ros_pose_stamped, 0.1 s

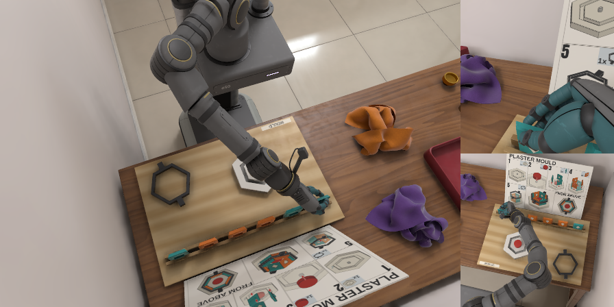R 596 89 66, -2 71 -71, 100 2 0, 5, tips 13 29 105, 18 47 105, 3 47 106. Base. Camera 729 -212 870, -39 12 -91, 32 95 -1
pose: {position: {x: 0.5960, y: 0.0886, z: 0.0659}, orientation: {x: -0.647, y: -0.660, z: -0.266, w: 0.274}}
gripper: {position: 0.0050}
thumb: {thumb_x: 0.0127, thumb_y: 0.0292, thumb_z: 0.1047}
index: {index_x: 0.0184, index_y: 0.0466, index_z: 0.1054}
middle: {middle_x: 0.0032, middle_y: 0.0471, middle_z: 0.1057}
base: {forward: 0.0000, left: 0.0000, turn_left: 0.000}

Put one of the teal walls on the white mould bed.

pose: {position: {x: 0.5959, y: 0.0888, z: 0.0696}, orientation: {x: -0.647, y: -0.659, z: -0.266, w: 0.274}}
gripper: {position: 0.0000}
thumb: {thumb_x: 0.0137, thumb_y: 0.0382, thumb_z: 0.1022}
index: {index_x: 0.0179, index_y: 0.0421, index_z: 0.1039}
middle: {middle_x: 0.0034, middle_y: 0.0440, middle_z: 0.1043}
base: {forward: 0.0002, left: 0.0000, turn_left: 0.000}
